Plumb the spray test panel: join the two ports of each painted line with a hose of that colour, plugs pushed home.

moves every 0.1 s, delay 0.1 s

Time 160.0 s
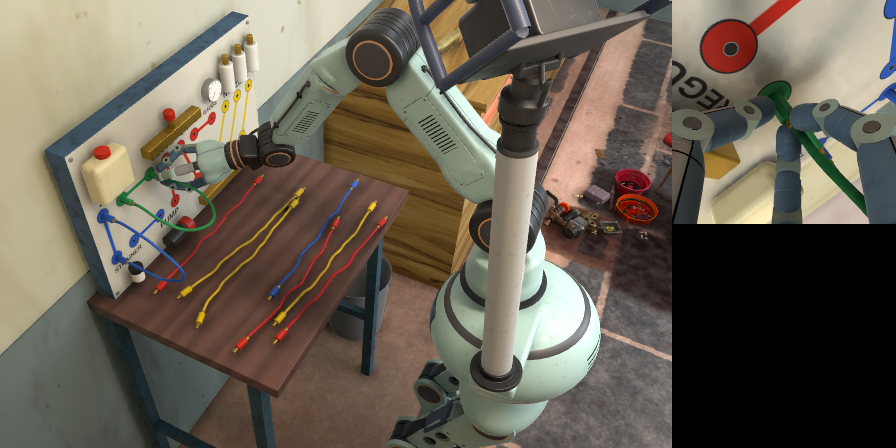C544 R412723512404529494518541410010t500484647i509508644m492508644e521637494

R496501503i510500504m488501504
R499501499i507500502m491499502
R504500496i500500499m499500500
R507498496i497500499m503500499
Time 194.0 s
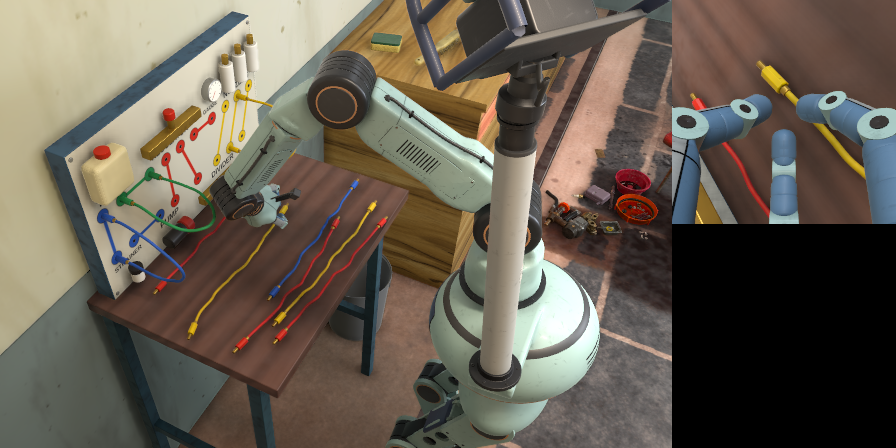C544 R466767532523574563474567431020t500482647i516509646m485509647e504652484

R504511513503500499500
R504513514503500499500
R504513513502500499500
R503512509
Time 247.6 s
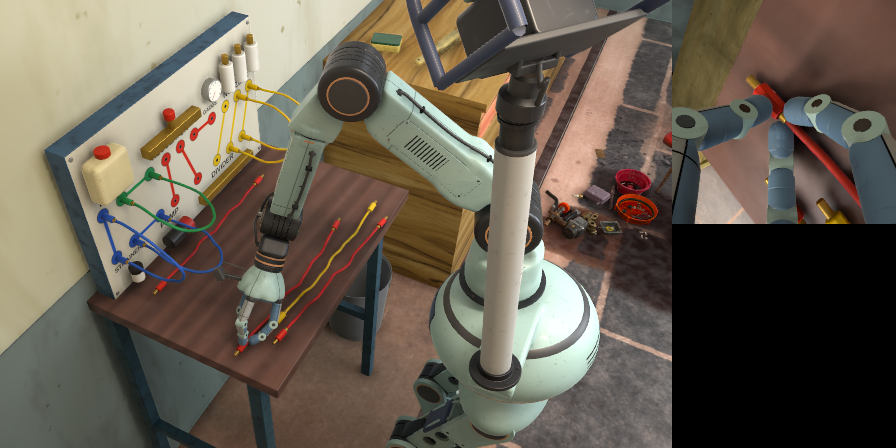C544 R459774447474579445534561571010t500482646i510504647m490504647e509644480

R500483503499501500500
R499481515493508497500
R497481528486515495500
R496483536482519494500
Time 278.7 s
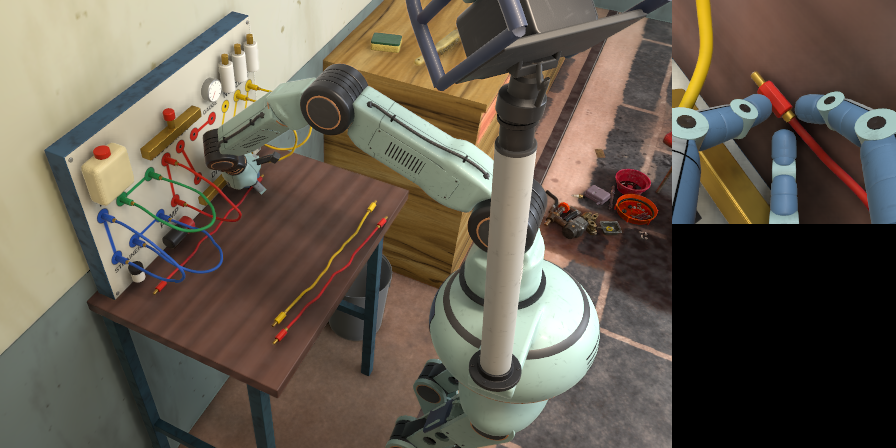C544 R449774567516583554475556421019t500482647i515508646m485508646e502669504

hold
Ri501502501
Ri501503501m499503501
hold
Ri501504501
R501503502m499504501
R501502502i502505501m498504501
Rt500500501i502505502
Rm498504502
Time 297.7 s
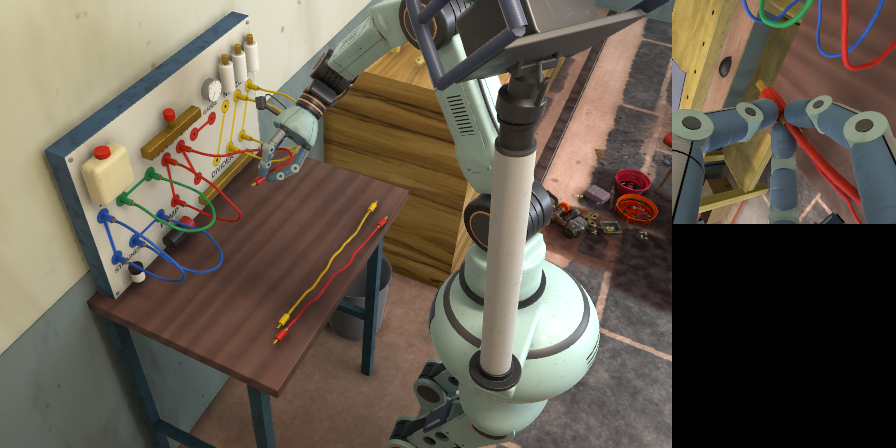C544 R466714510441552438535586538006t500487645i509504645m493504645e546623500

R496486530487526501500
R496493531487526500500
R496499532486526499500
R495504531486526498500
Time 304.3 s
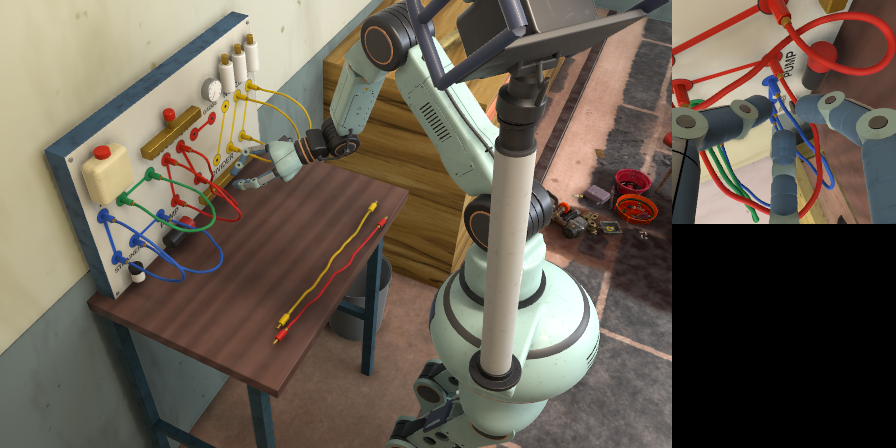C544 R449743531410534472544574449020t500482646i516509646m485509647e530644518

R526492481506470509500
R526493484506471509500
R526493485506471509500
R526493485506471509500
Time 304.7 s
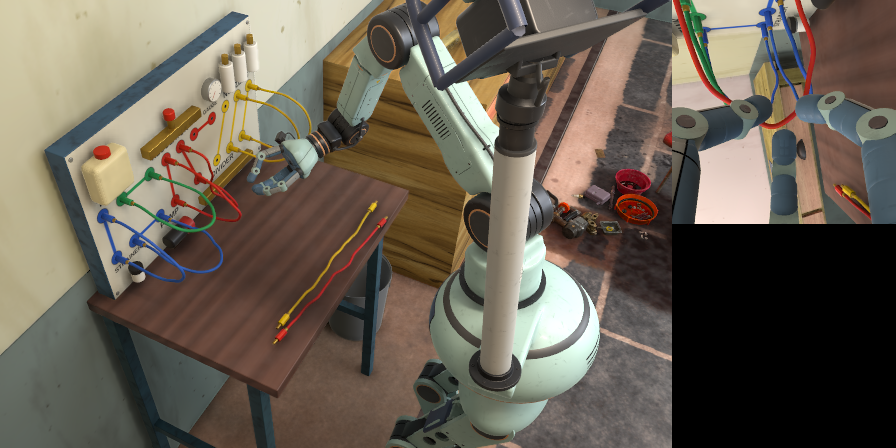C544 R461739523425527439550583476020t500482646i515509646m485509647e532648524

R526494485506470509500
R526494486506470509500
R526495487505470508500
R526495487505470508500
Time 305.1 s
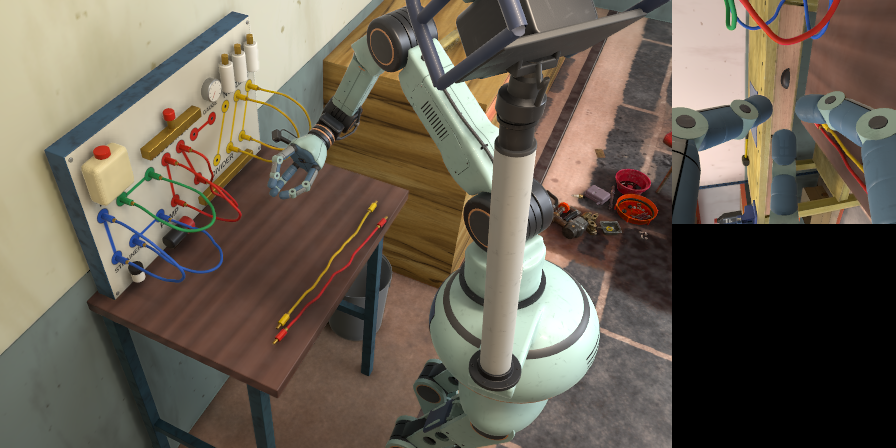C544 R474737517454525415543590504020t500482646i515509646m485509647e532651527

R525495488505470508500
R524496489505470509500
R523497490505470508500
R522498491505470508500
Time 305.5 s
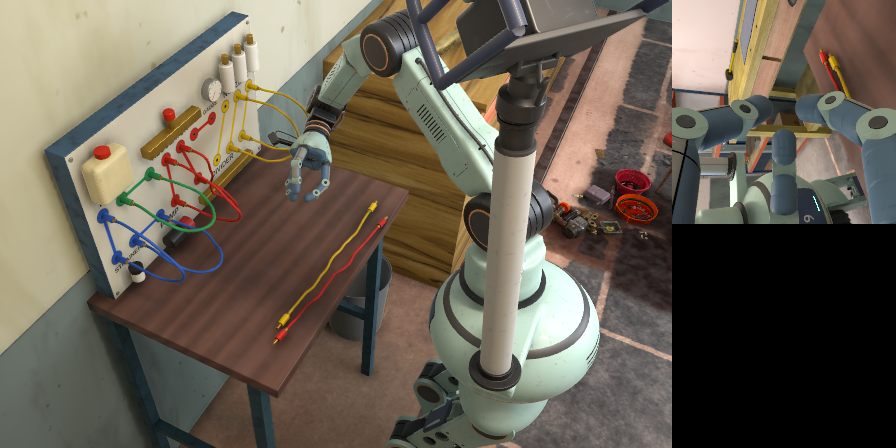C544 R487735511495529405521594528020t500482646i515509646m485509647e528653525

R520499493504470508500
R519500494504470508500
R518501495503470508500
R517503496503470508500
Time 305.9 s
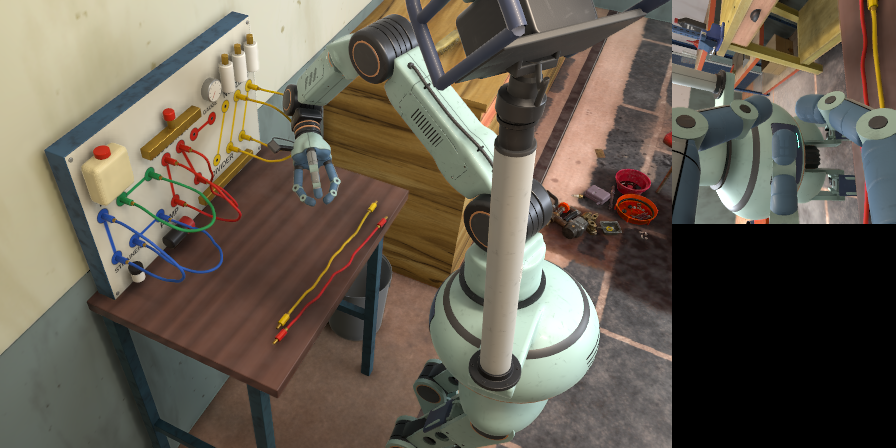C544 R495735509527535410498593536020t500482646i515509646m485509647e523653520

R516505499503470507500
R516506501502470507500
R515507502502470506500
R514508503502470506500
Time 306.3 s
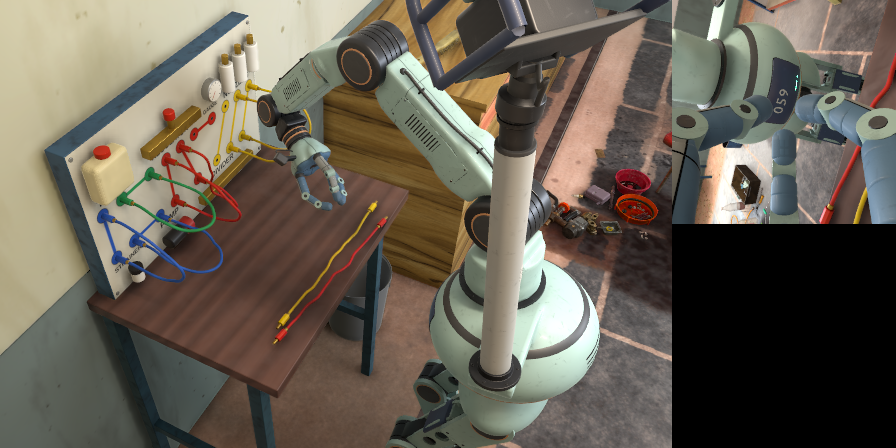C544 R503737510559542431473591532020t500482646i515509646m485509647e517653514

R513509505501470507500
R513509506501470507500
R512509507501470506500
R510509508501470506500
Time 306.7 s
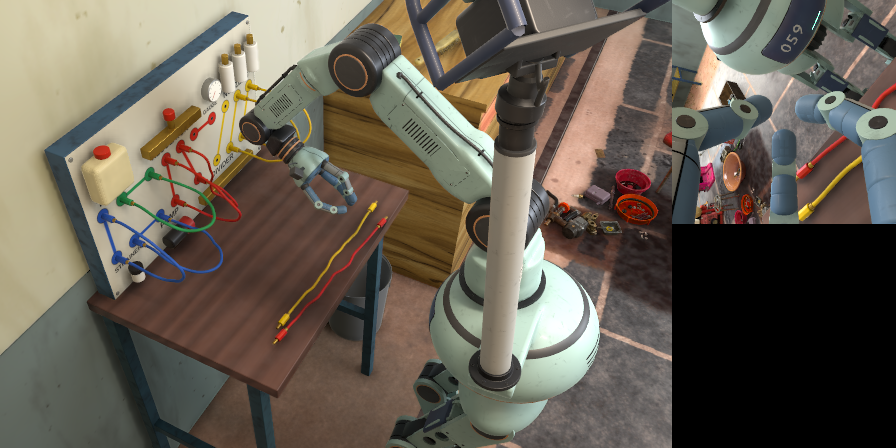C544 R510742514578550463453587516020t500482646i515509646m485509647e514650505

R509510508501470506500
R509509509501470506500
R509510510500470506500
R508510510500470506500
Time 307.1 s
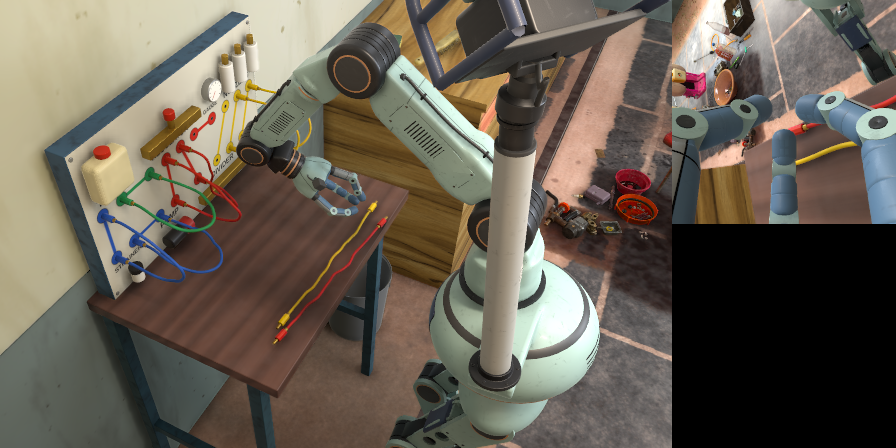C544 R514746519582557500443582492020t500482646i515509646m485509647e514645497

R507511510500470505500
R507511511500470505500
R506511512500470505500
R506511511500470506500
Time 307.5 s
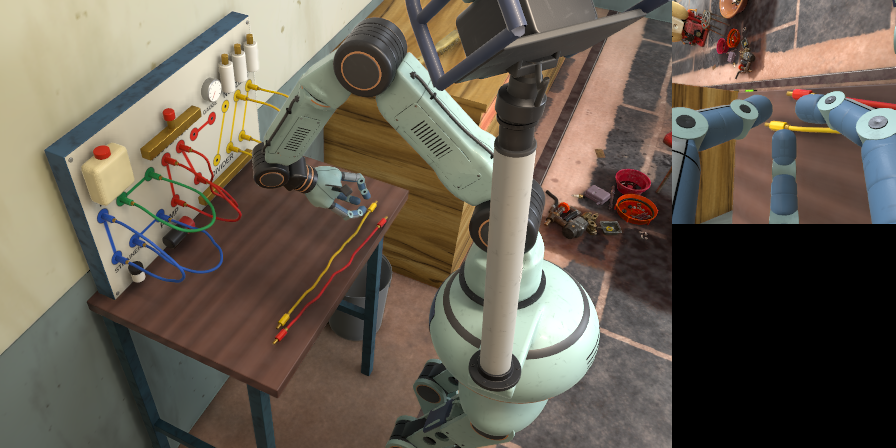C544 R517752526567564538448577463020t500482646i515509646m485509647e517639490

R505509511500470506500
R504507511499471505500
R504510511499471505500
R504515510499473504500
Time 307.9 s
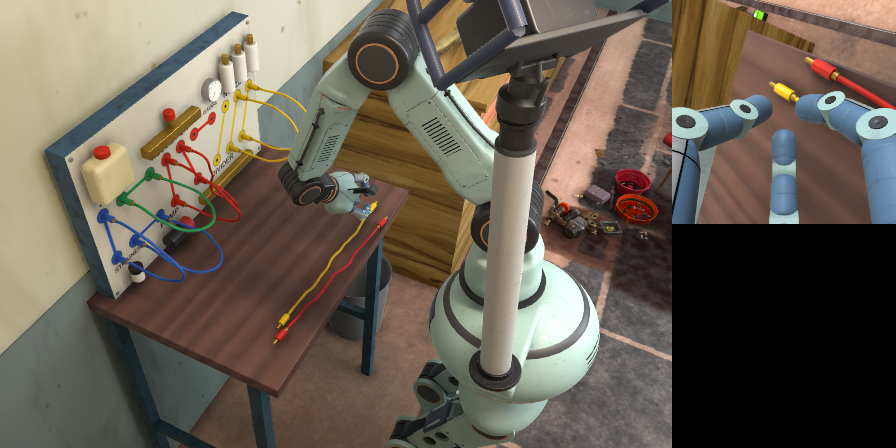C544 R518757531540569561463573442020t500482646i515509646m485509647e523633486

R504521509499482503500
R503525508
R502521506
R501512503500500500500
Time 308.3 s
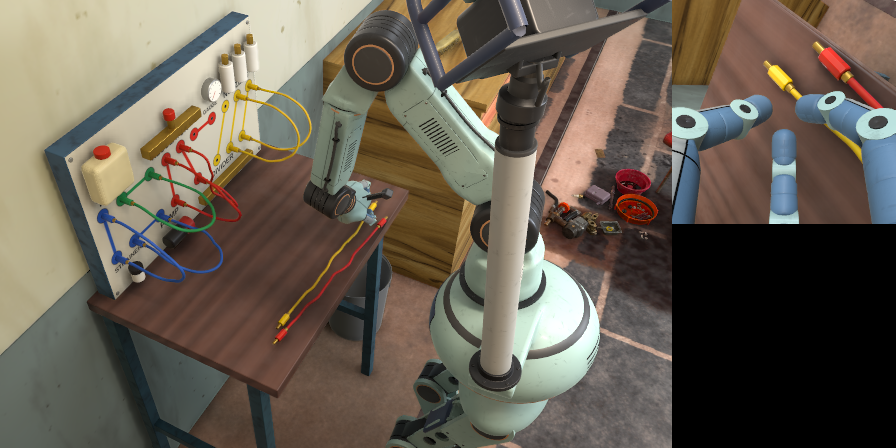C544 R518766534532570564468571438020t500482646i515509646m485509647e519637489

R501504501
hold
hold
R500500500
hold
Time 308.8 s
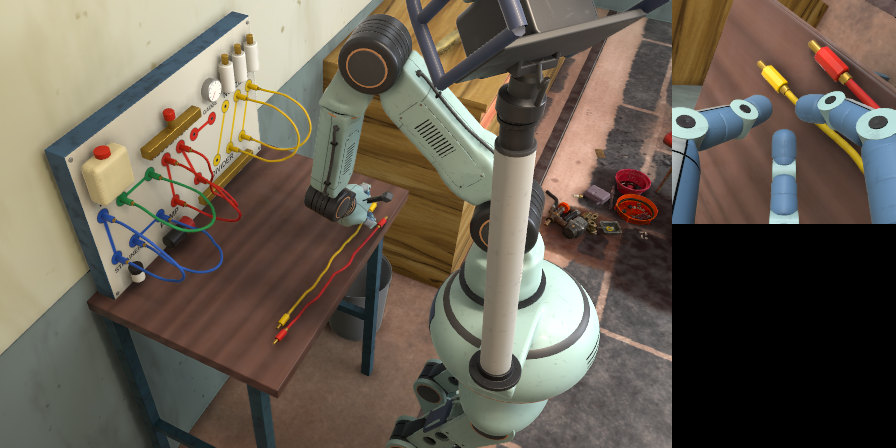C544 R519766535532570564468571438020t500482646i515509646m485509647e518638490

R502502503
R503505506501500500500
R504508510502500499500
R506510513
R507511514502500499500
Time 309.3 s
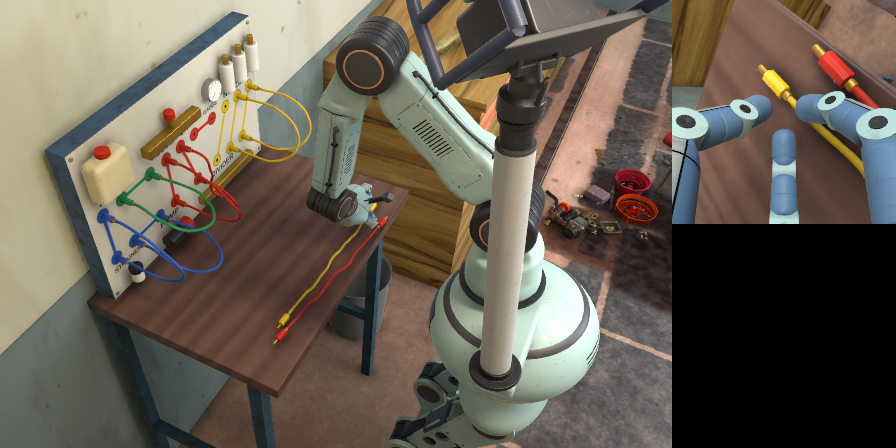C544 R521769539533569565469573439020t500482646i515509646m485509647e516641493

R506511513502500499500
R504511509
R502509505
R501507502
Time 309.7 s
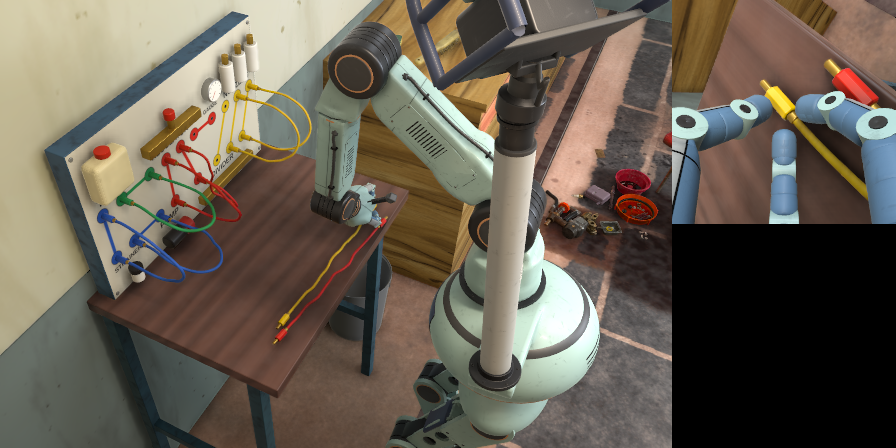C544 R522773543534567566469574440019t500482646i515508646m485509647e513646497

R501505501
R501504500i501502501m499502500
hold
Ri502505502m499505501
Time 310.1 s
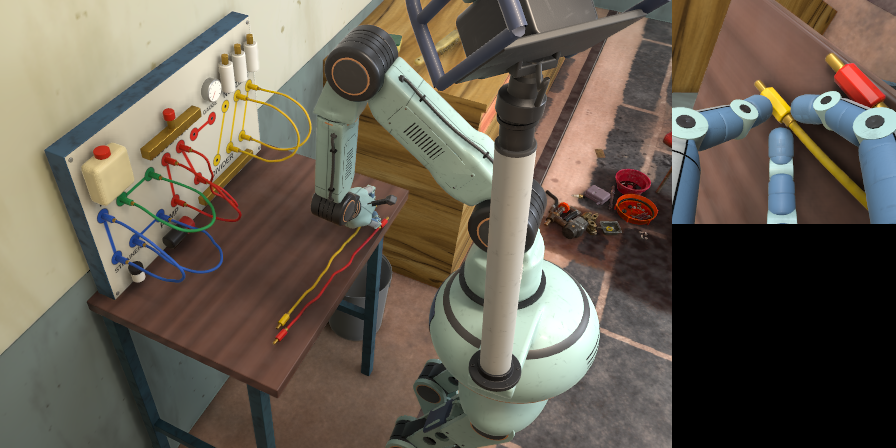C544 R522775543533567566469574440016t500482646i514505645m485505646e513647497

hold
Rt500502501i491497499m508499500
Rt500502500i490498498m510499498
Rm509499498
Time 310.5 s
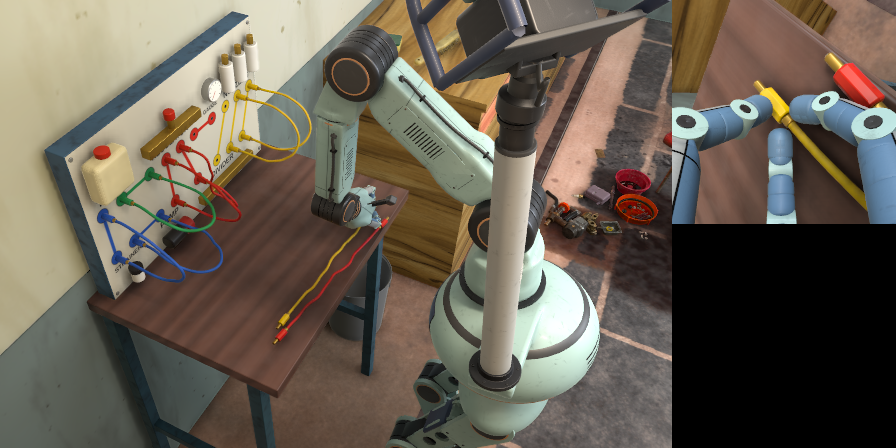C544 R522775543533567566469574440012t500483647i510504645m488504646e513647497

Ri497501500m503501500
Ri498501501m502502501
Ri499501501
Ri500501501m501502501
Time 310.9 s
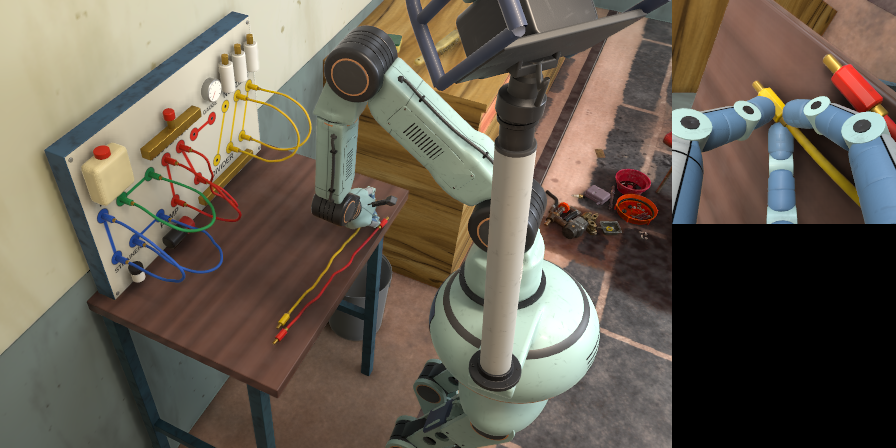C544 R522775543533567566469574440008t500484646i508503646m490503646e513647497

hold
hold
hold
hold
hold
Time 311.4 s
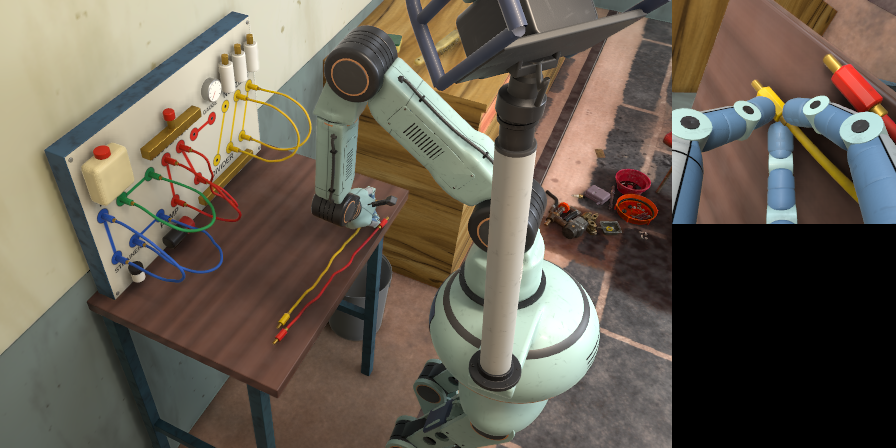C544 R522775543533567566469574440008t500484646i509503646m490503646e513647497

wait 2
R501498501
R501494501
R500488500
R498482500501499499500
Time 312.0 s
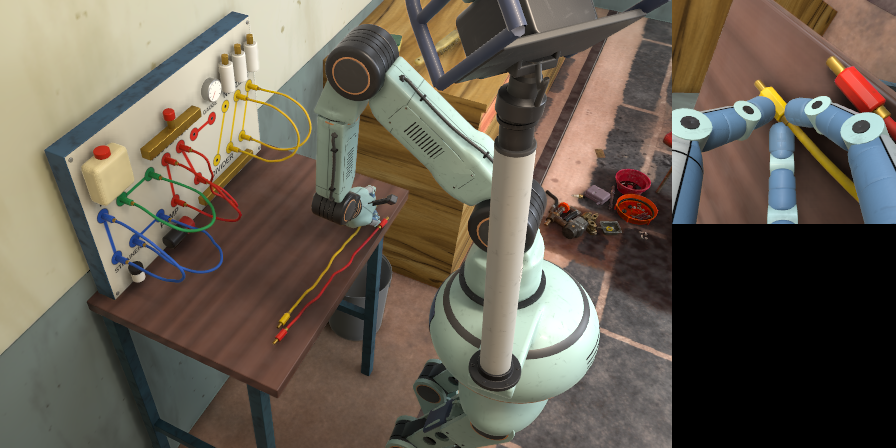C544 R523773543533567566469574440009t500484646i509504647m489505647e515644497

R489476502502492493500
R480472503504485487500
R474471504505481484500
R471472505505478482500
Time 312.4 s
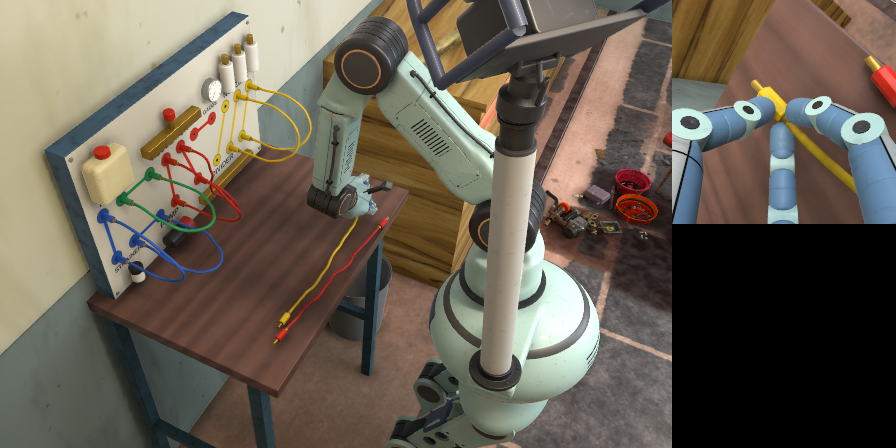C544 R517762544531560574488579440009t500484646i509505647m489505647e517640491

R469474505506477481500
R468476505506478481500i497499499
R467476504506478481500i495499499
R467476504506478480500i494499498
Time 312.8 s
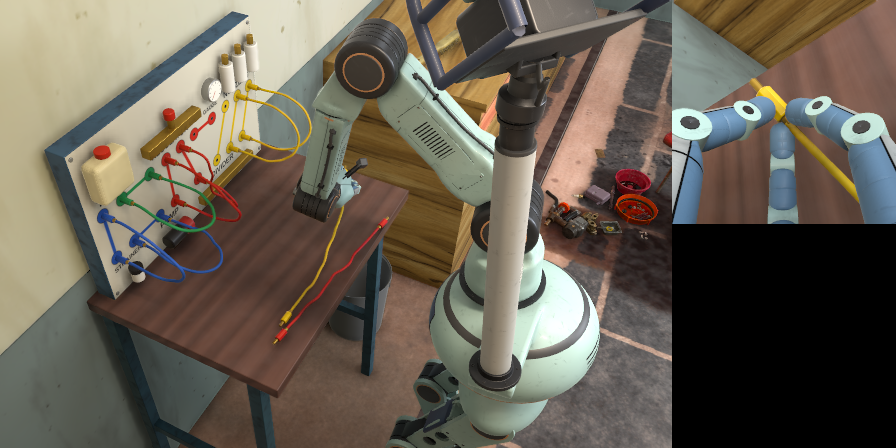C544 R501749547517545588535580452009t500484646i509505647m489505647e516638487

R468477505506479481500i494498498
R467477507507478481500i493498498
R466477510507478481500i493498497
R465478513507479480500i492498497
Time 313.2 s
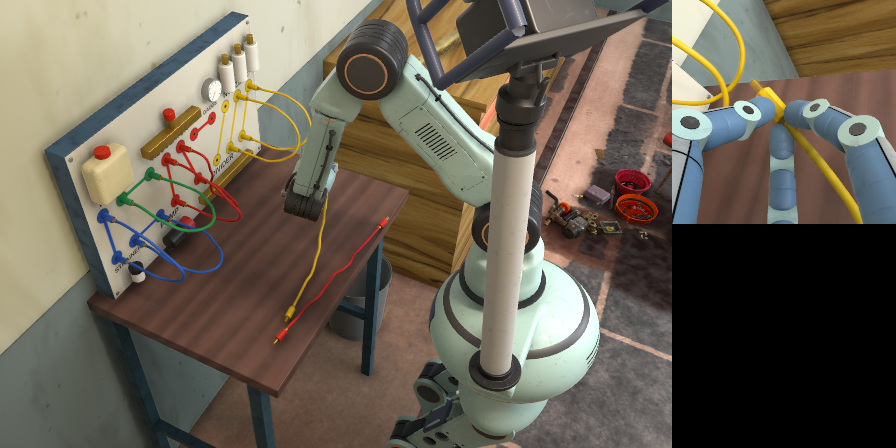C544 R488740549501535594565571473009t500484646i507504647m488505648e517637485

R465479517507479480500i492498497
R465479520507479480500
R464479523507479480500i492498497
R463480523507480481500i492498497
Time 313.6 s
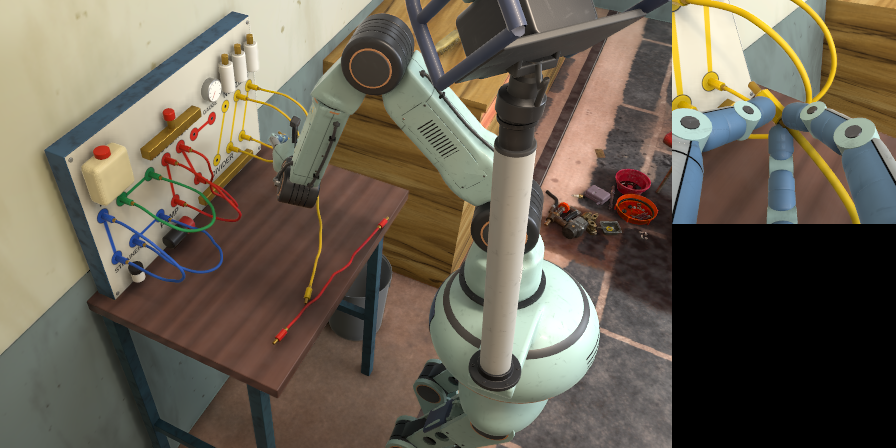C544 R471731556481527594587549503008t500484646i505504647m487505648e520635488

R461481523506481482500i491498497
R460484523506483484500
R467491519504489491500
R475498514501496497500i491498496
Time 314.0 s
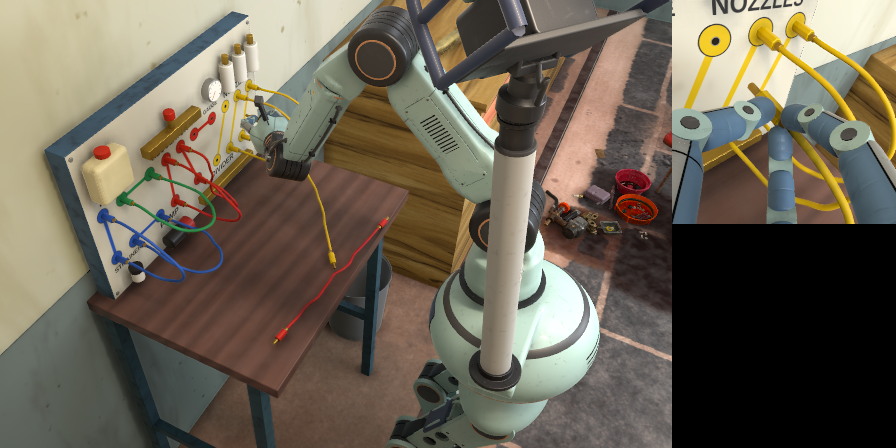C544 R454723566464525590592524530008t500484646i503504648m485505648e521636492

R483500508
R491500504
R497501502i491498496m507500498
Rm508499498
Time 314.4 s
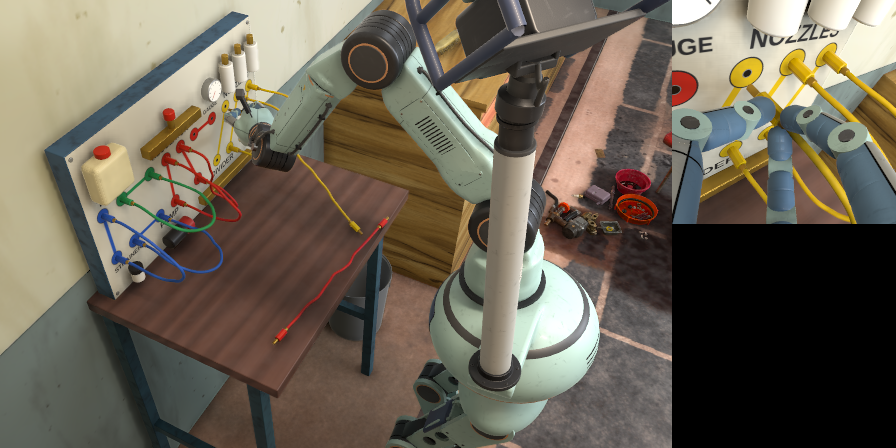C544 R448723569463525590592523531009t500484646i502504648m485505648e519638493

R500500500m509499498
Ri491498496
Ri490498496m509499498
hold
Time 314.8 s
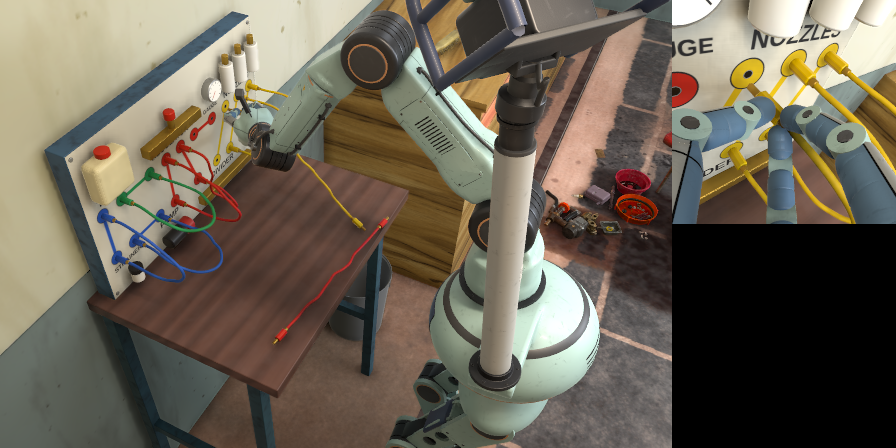C544 R448723569463525589592523531008t500484646i503504649m486505649e519638493

Rm510499497
R499498501500502500500i490498496
R498497503500504500500m510499497
R496497503499503499500
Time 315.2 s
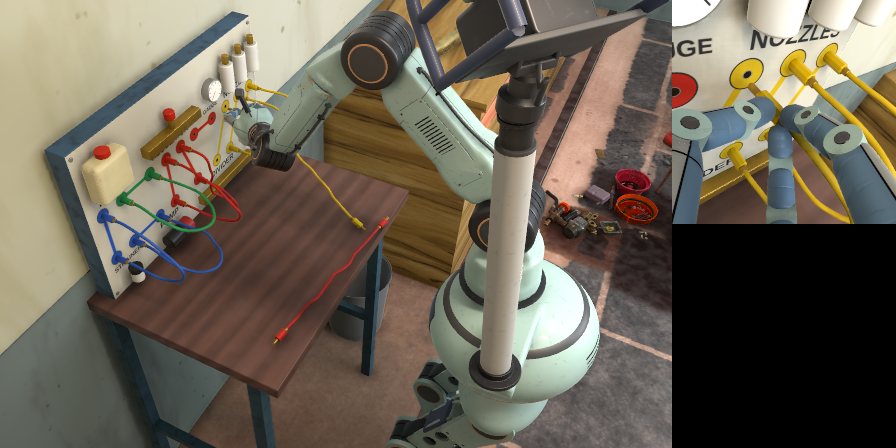C544 R447722569465525590593523530008t500484646i502504649m486505650e519638493

R494498503499502499500
R494499502
R495500502
R496500502i490497496
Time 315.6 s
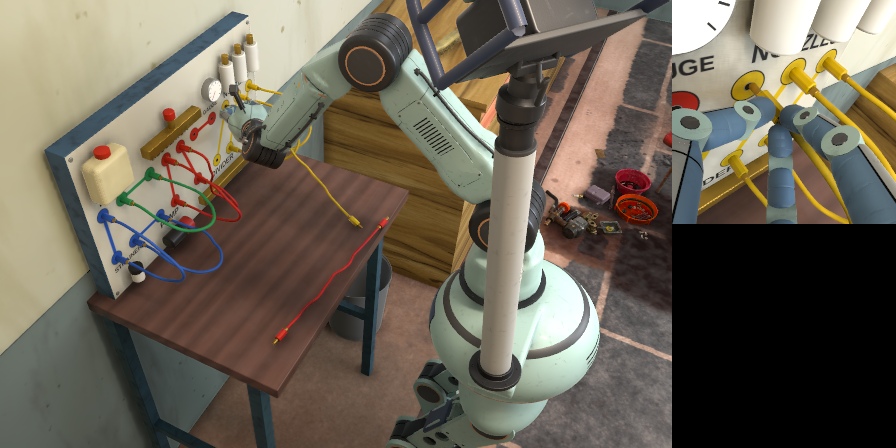C544 R445722570468526591594523527008t500484646i502505650m486506650e518639493

R496500502m510497497
hold
hold
hold
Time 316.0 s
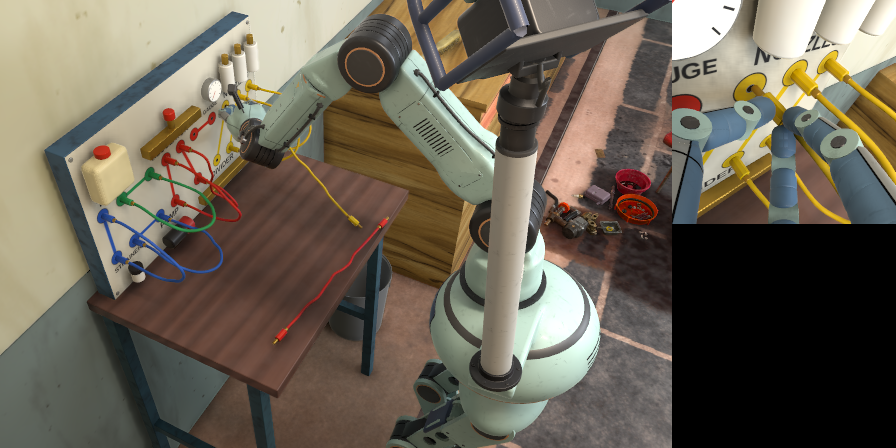C544 R445722570468526591594523526010t500484646i501507651m486508651e518639493

Rm510496497
hold
R499500501
R500500500
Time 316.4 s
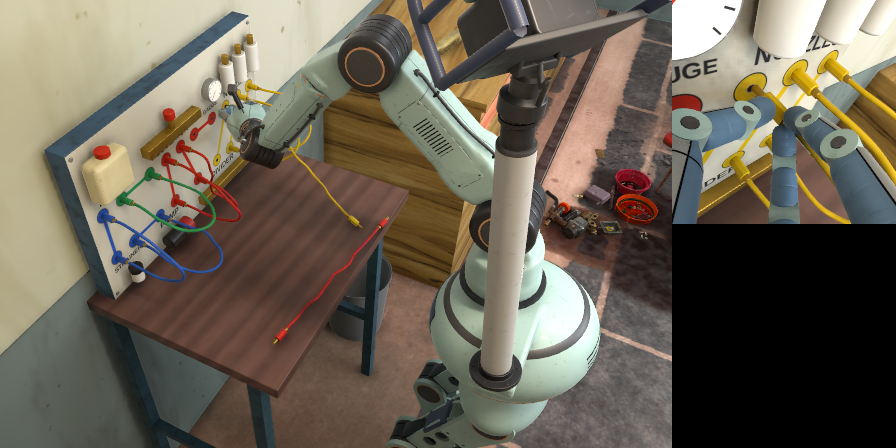C544 R445722570468526591594523526010t500484646i502508651m486508651e518639493

R502500499
R503500498i490496495
R503500498m510498497
R502500498i490498496
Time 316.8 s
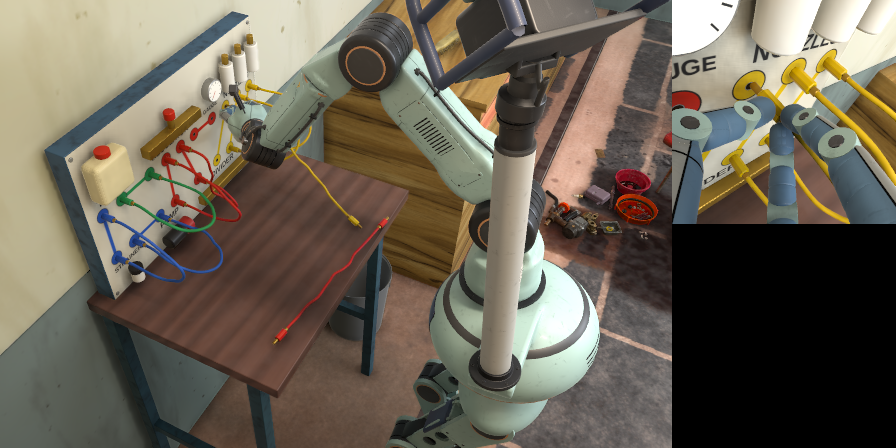C544 R446721570467526591594523527008t500484646i502505651m487505651e519638493

hold
hold
Rm510499497
hold
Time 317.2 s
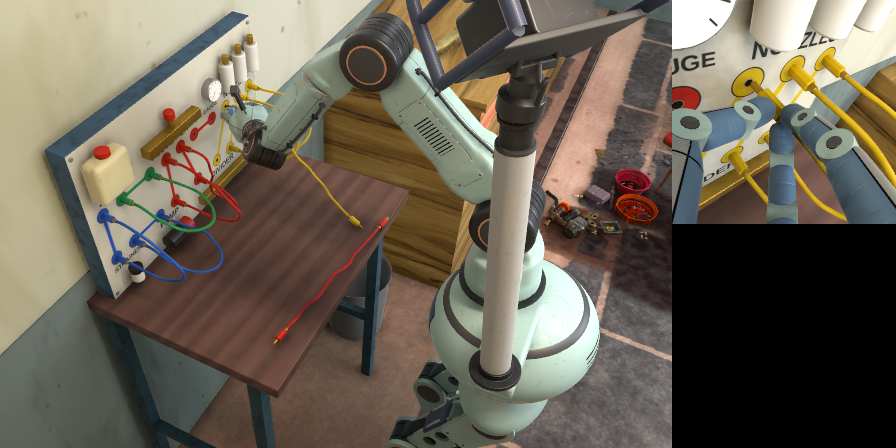C544 R446722569467526591594523527007t500484646i502505651m487505652e519638492

hold
hold
hold
R499500499
R498500498i490498496
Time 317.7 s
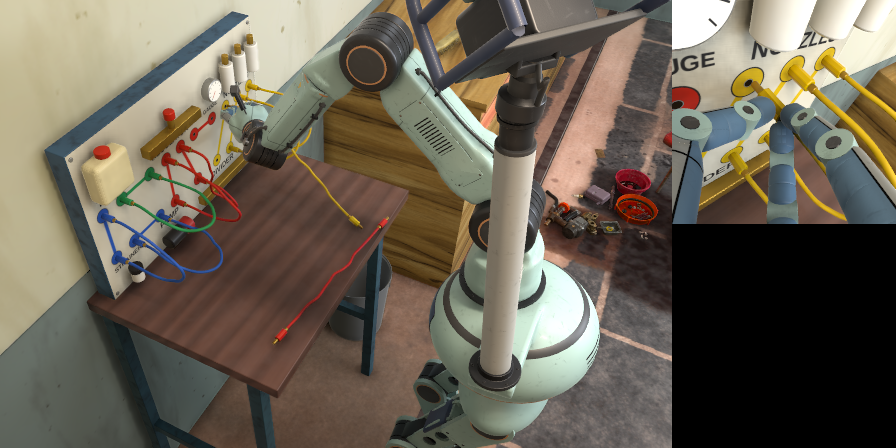C544 R446721569467526591594523527007t500484646i502505651m487505652e519638492

R497500499
R496500502
R496500502
R497500502
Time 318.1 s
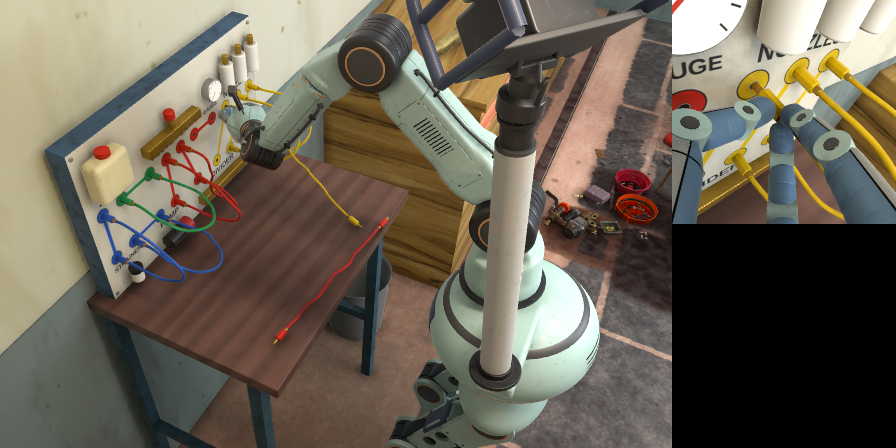C544 R445722569468526591594523527008t500484646i502505652m487506652e518639492

hold
R498500501i490497496
hold
Rm511498497
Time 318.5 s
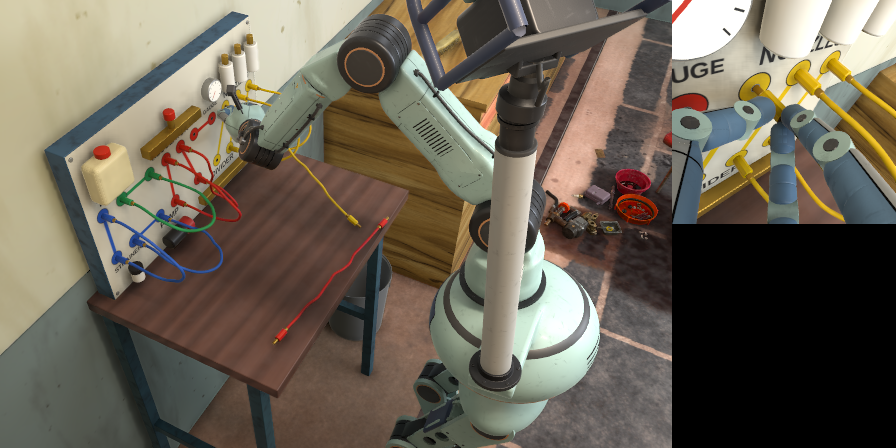C544 R444721569468526591594523527008t500484646i501506652m487506652e518639492

Rm511497497
R497501501
R495501501
R493501502
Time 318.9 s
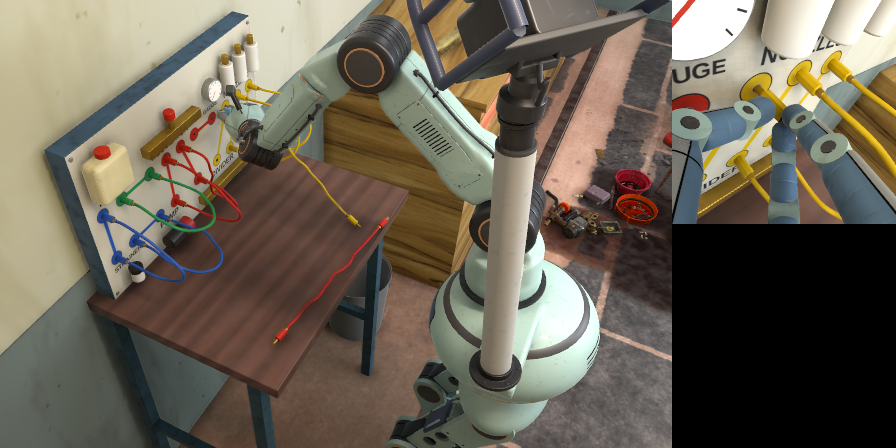C544 R444722569468526591594523527009t500484646i502507652m488508653e517640493

R492501502
R492501503
R491500503
R490500504
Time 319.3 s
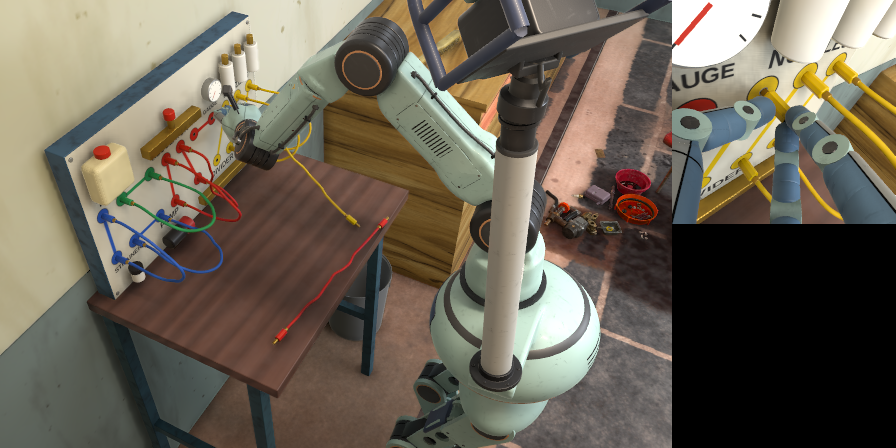C544 R442722569468526591594523526012t500484646i502510653m488511653e516641493

R489500505
R489501505m510492496
R490501506i490490495
hold
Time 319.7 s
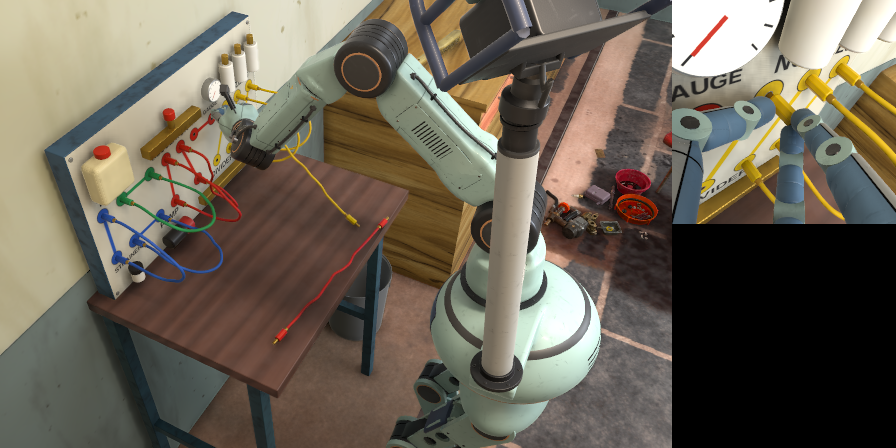C544 R441721569469527591594522525017t500484646i502515653m488515654e516641492

hold
R491502507
R490502507
R490503507
R489503507
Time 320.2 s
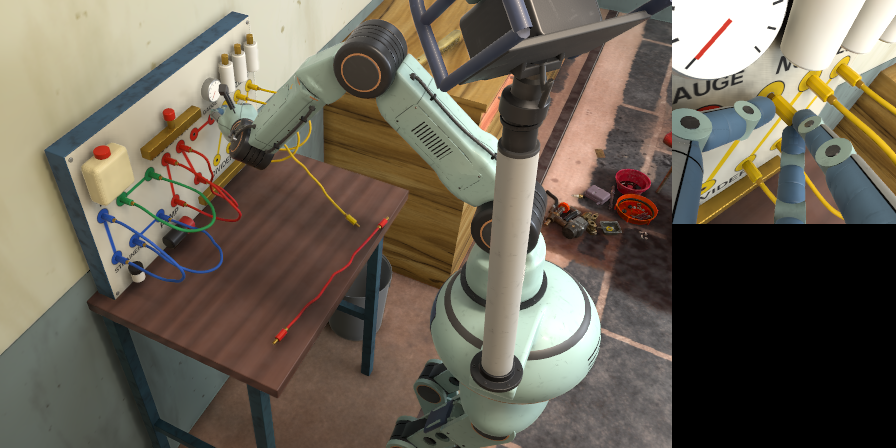C544 R441721569469527591594522525019t500484646i502516653m488516654e515642492

hold
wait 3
R489503508
hold
R488504508
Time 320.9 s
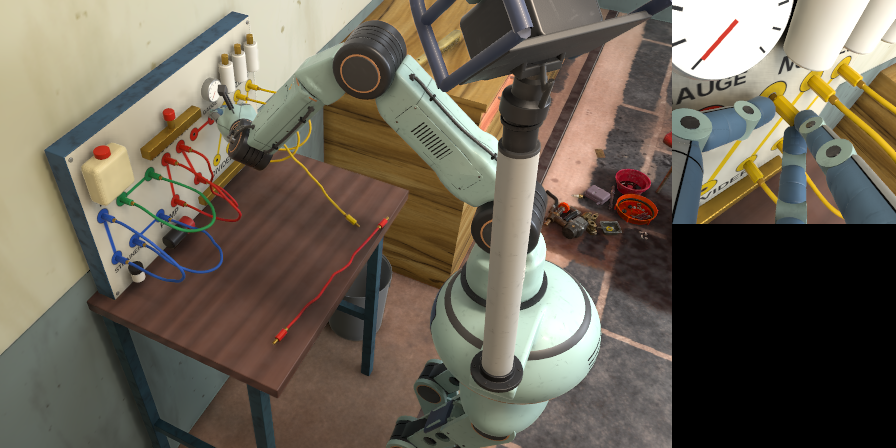C544 R440721569470527591594522525020t500484646i502517653m488517654e515642492

hold
R489503508
hold
hold
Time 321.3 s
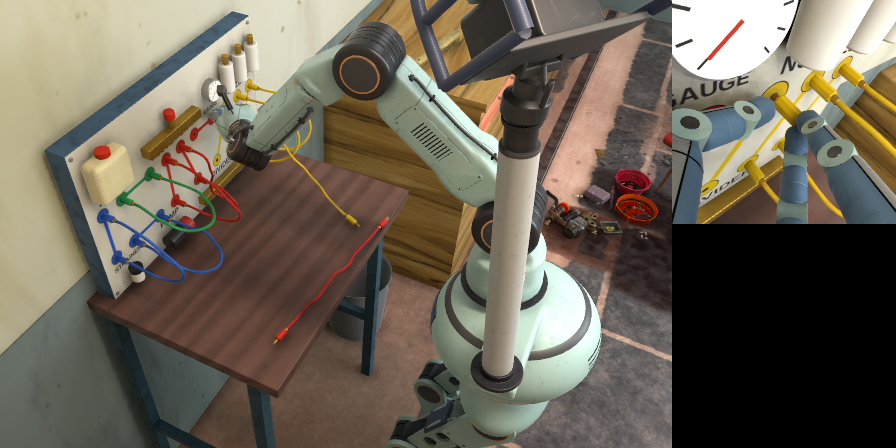C544 R440721569470527592594522525021t500484646i502518653m488518654e515642492

R490503507t500502500i499485494m504490492
R492503507t500498501i516490490m494494493
R494502505t500497500i521490488m495493490
R497500502t500497500i524493491m497491490
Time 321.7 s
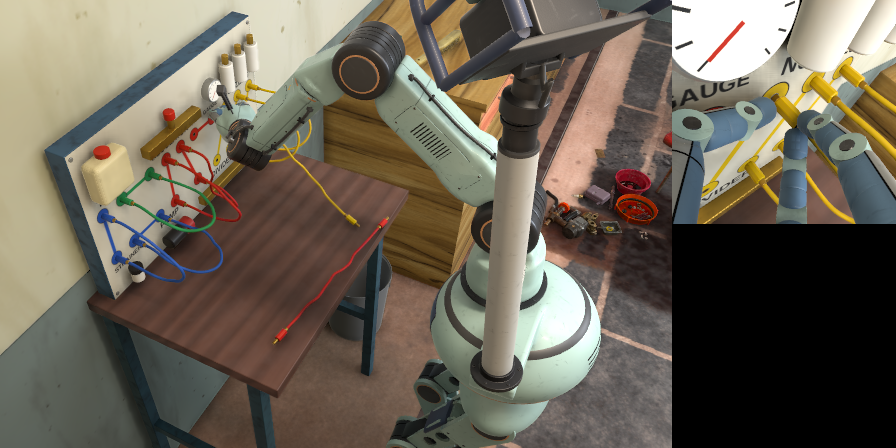C544 R439722570469527591594522525019t500484647i508512648m486517649e515642493

R502499498i509500500m499491493
R505498495i497501504m499496500
R505498494i492500504m500500505
R504498493
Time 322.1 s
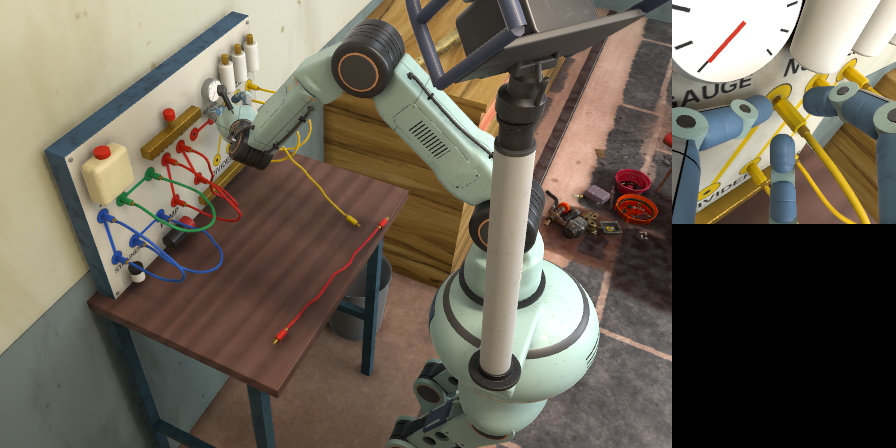C544 R440721569468526591594523527023t500482647i521509646m483508642e516641492

R504497491
R506497488i498500500m501500501
R508496483
R509495480
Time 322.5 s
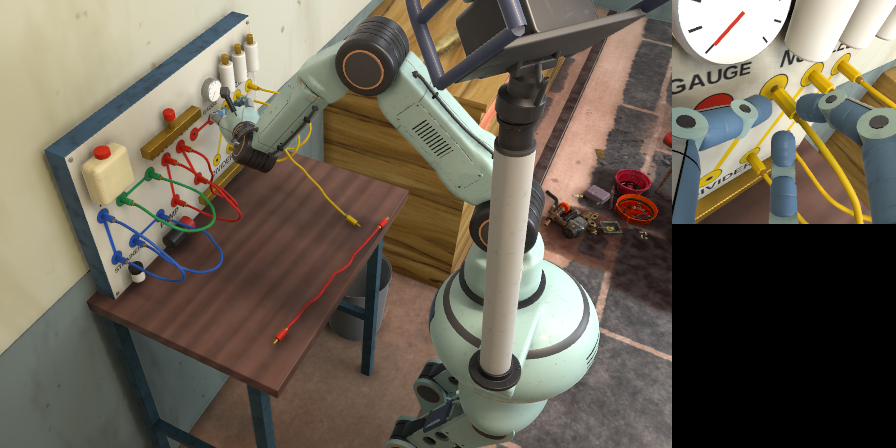C544 R443720564467526591594523527020t500482647i516509646m484509646e518638489

R507495483
R505497489
R503499495
hold
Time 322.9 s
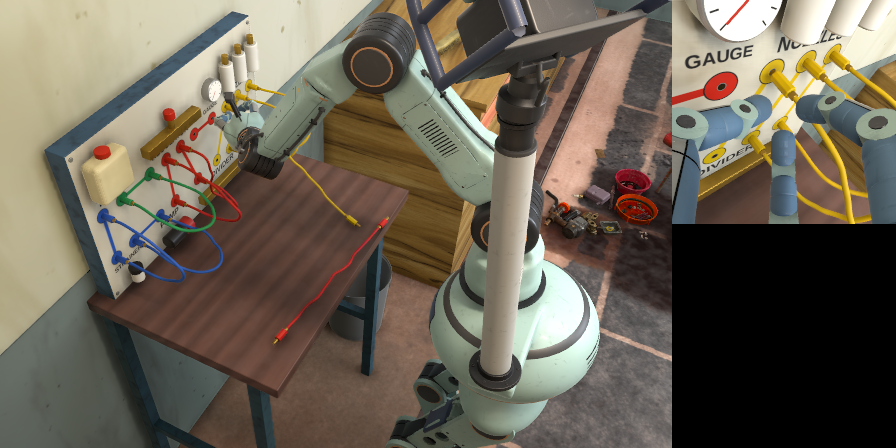C544 R446718558467526591593523527020t500482647i515509646m484509646e520635487

R500500500
hold
hold
R499502504
R498504508501499501500
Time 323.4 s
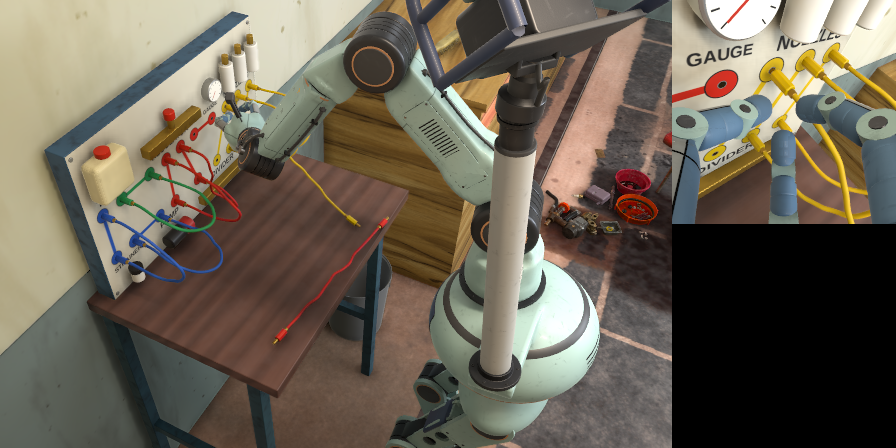C544 R446719558467526591594523527020t500482647i515509646m484509646e520636487

R497506513501498502500
R496508516501497502500
R496509518501497502500
R497509518501497502500
